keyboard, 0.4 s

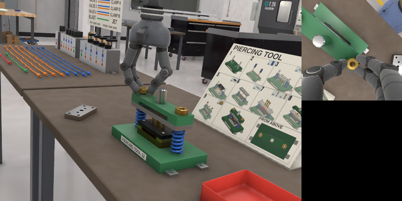R 4 209 902, -1 100 0, -93 -1 36, 18, tips 0 -21 176, 15 20 177, -15 18 177. Base. Camera 360, 3 27 96, 99 -10 0

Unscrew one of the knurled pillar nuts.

> f1 w2 q43 x15
